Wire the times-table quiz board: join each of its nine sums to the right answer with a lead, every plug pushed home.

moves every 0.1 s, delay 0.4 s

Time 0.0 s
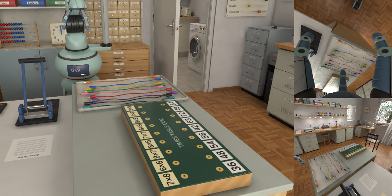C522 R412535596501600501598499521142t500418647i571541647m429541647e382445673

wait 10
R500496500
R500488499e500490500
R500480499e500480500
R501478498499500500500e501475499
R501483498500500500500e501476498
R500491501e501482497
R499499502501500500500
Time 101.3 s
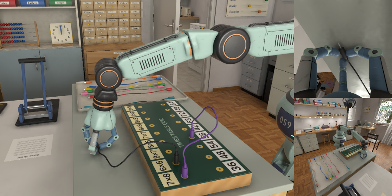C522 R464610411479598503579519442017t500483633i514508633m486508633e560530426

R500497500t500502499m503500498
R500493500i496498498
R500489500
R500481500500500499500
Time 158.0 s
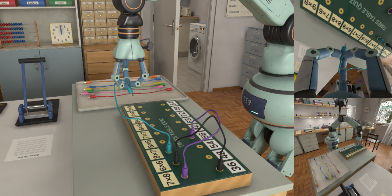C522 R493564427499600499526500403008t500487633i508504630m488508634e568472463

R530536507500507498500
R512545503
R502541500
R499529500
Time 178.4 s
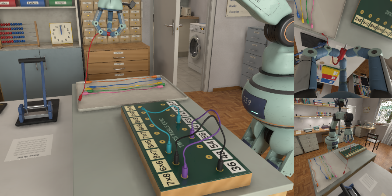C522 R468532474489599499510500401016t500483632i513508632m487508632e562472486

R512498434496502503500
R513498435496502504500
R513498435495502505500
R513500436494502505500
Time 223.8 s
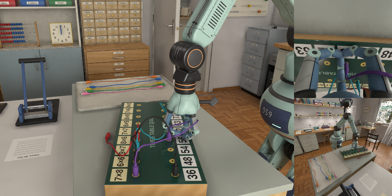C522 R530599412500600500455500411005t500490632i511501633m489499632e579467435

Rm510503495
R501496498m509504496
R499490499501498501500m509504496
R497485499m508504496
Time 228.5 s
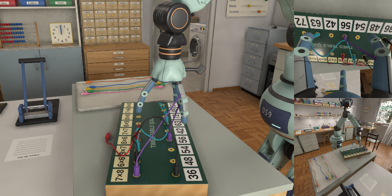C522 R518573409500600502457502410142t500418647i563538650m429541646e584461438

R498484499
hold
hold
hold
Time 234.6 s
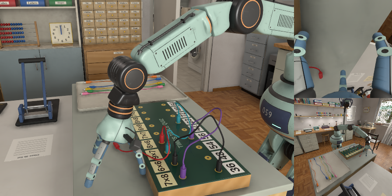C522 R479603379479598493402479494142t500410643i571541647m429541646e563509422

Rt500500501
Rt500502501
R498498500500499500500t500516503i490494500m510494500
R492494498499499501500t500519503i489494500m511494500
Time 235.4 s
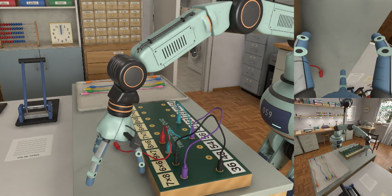C522 R479602379480598493402480493142t500414645i569540647m431540647e563509422

R499468500t500505500i490494500m511494500
R499474500500500499500t500507500i490494500m511494500
R500484500500500498500t500508500i490494500m511494500
Rt500509500i490494498m511494496
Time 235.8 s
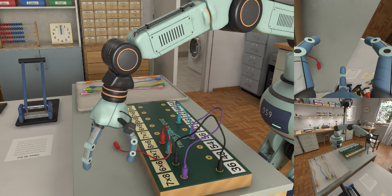C522 R476591378481598491402480493111t500433647i554531647m446531646e563508423

Rt500509500i490494494m510494492
Rt500509500i490494490m511494488
R500500500t500509500i489494488m510494490
Rt500511495i490494491m510494493
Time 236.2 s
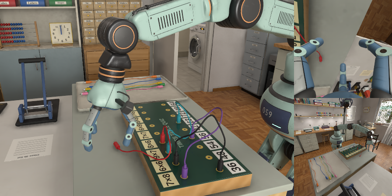C522 R476581378482598491402482493091t500440647i544525647m457525647e563506423

Rt500512492i490495495m509494497
Rt500512489i491495498m508495499
Rt500513490i495497500m505497500
Rt500511494i496498500
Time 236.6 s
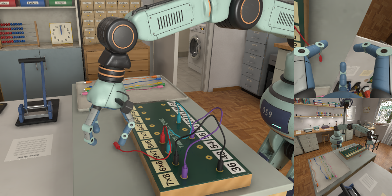C522 R476581378483598491402482493059t500453647i529517636m472516635e563507423

Rt500508497
Rt500506499
Rt500505500
Rt500499499i499499499m501500499
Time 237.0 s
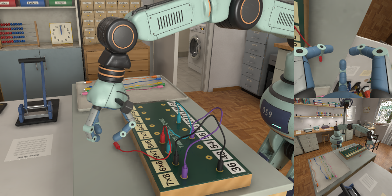C522 R476581378483598491402482493035t500469634i520512633m481511633e563507423

Rt500502500i500499500
B499499501
Rt500503500 B500495501
B500491500
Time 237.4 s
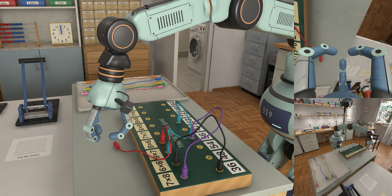C522 R476581378483598491402482493029t500477633i519511633m481511633e563507423

Ri500501500m500500501 B500486500
B500482500
B500479500
B500476500
B500473500
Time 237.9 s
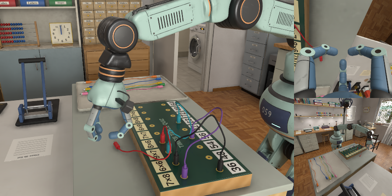C522 R476581379483598491402482493027t500478633i519510633m482511632e563507425

B501471500
B501468501
B500466501
B500464500
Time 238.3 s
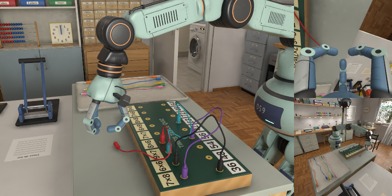C522 R473581388483598491402482493027t500478633i519511633m482511633e561507434

B500463500
B500463501
B501462501
B501462500
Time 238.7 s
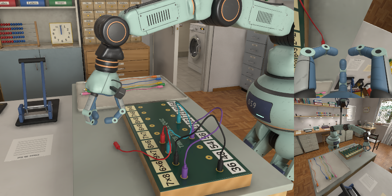C522 R470581401483598491402482493027t500478633i519511633m482511633e557507447

B500462500
B500464500
B500465501
B500467501
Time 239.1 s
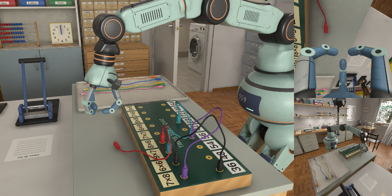C522 R466581415483598491402482493027t500478633i519511633m482511633e553507463

B500469500
B501472500
B501475500
B500478500
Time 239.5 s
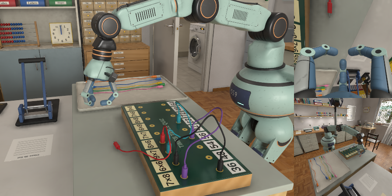C522 R461581433483598491402482493027t500478633i519511633m482511633e548507478

B500481500
B500485501
B500489501
B500493500
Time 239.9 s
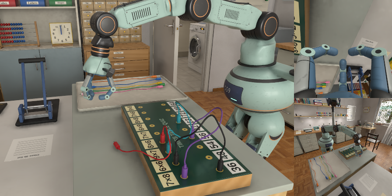C522 R458581443483598491402482493027t500478633i519511633m482511633e545507490

hold
hold
hold
R503501495503483501500
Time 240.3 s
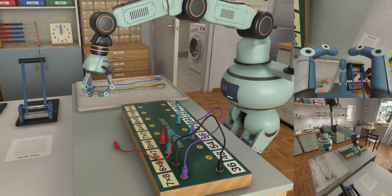C522 R456581451483598491402482493027t500478633i519511633m482511633e543507497

R506501490506466503500
R508501487508459503500
R508501487508458503500
R508502487508458503500
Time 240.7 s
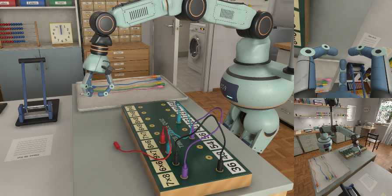C522 R456581451483598491402482493027t500478633i519511633m482511633e543507497

R508501487507457504500
R508501487507457504500
R508501488508457504500
R507502487508457504500
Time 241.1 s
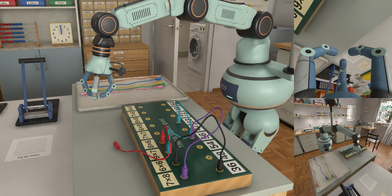C522 R459581447483598491418481446027t500478633i519511633m482511633e544507495

R507501487507457503500
R508502487507457503500
R508502487507457504500
R508502487507456504500
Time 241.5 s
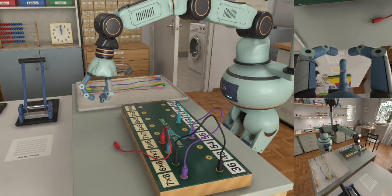C522 R462582442483598491469486406027t500478633i519511633m482511633e546506492

R508502487507456504500
R507503488507457504500
R507503489507457505500
R507504489506457505500
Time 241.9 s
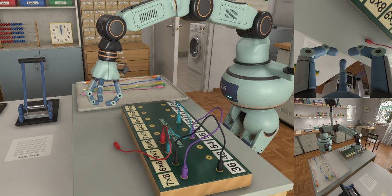C522 R466583435484598490540498409027t500478633i519511633m482511633e548506489

R507504489506457504500
R506506489507458504500
R506507489507460504500
R507508487505470503500
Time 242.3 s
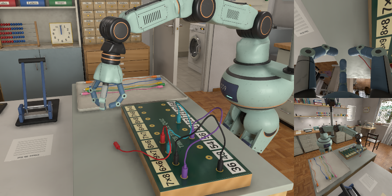C522 R469584430484598490588510453027t500478633i519511633m482511633e549507487

R509512485502482502500
R511518481500492501500
R513523480499498501500
R511523482
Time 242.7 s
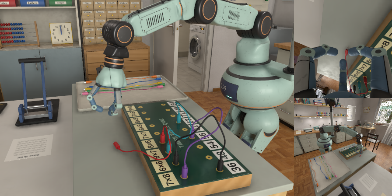C522 R472586425484598489597517515027t500478633i519511633m482511633e550509485

R507518488499500501500
R503510494
R501503498499500500500
hold
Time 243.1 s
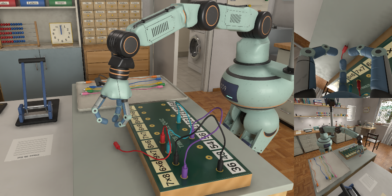C522 R477594417484598487593519532027t500478633i519511633m482511633e552514481

hold
hold
hold
R500500501
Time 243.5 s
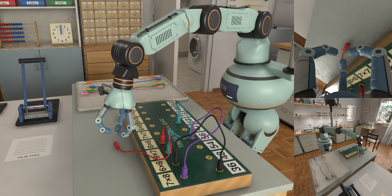C522 R479599414483598486593520532027t500478633i519511633m482511633e553517479

R499499501
R499499501
hold
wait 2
R502507498502500501500
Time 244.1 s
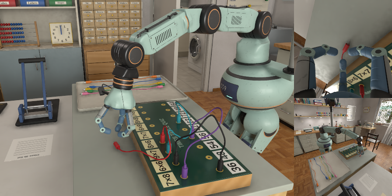C522 R479599414484598486593520532027t500478633i519511633m482511633e553517479

R503514497504500502500
R503518496504499502500
R502518497504499502500
R502517499504500502500
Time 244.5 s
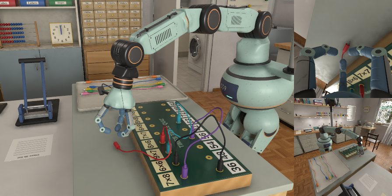C522 R479599415483598486593520531027t500478633i519511633m482511633e553517479

R501515499502500502500
R500511499
R500508500
R500505500
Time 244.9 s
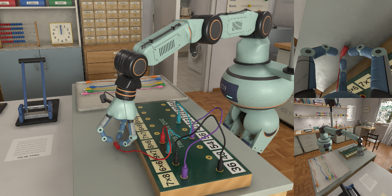C522 R480607414481598492592521534027t500478633i519511633m482511633e555525477

hold
Rm499501501
hold
Rm498501501
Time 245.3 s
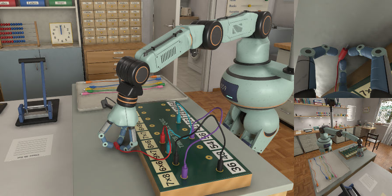C522 R481610413479598493591522534027t500478633i519511632m482510632e555530476

Ri500500501
R500504501
R501504501m498502502
hold
hold
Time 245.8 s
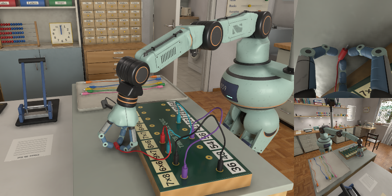C522 R481611413479598493591522534027t500478633i519511632m482510632e555531476

Rt500505500i496499501m503500502
hold
Rt500505500i496498501m504499501
Rt500504500i496498500m504499501
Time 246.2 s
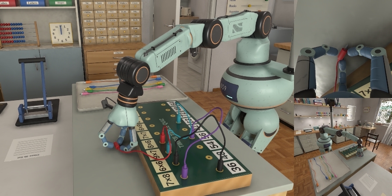C522 R481611414479598493591522534026t500478633i518510632m481509631e555529476

Rt500499500i500500501m504499501
Ri501500500m504499501
Rt500501499i498499499m501500499
R500505501t500504498i496498498m502500498
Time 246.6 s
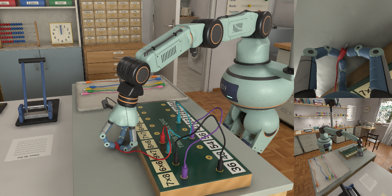C522 R481611413479598493591522534019t500483633i515509632m484508632e555529476

R500504501m501500499
R500500501
R500496500i498499500
R500492500m501499500
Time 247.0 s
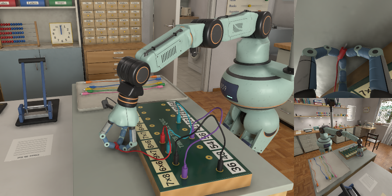C522 R481611413479598493591522534017t500482633i515508632m487507632e555529476

R500488500i499497499m501498499
R500482500
R500476500500500499500
R500469501500501498500
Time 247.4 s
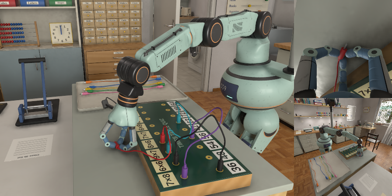C522 R481610414479598493592522534015t500484632i512508632m487508631e555527476

R500466502499506498500
R499470504496521496500
R499475506494537493500
R498479508493545493500
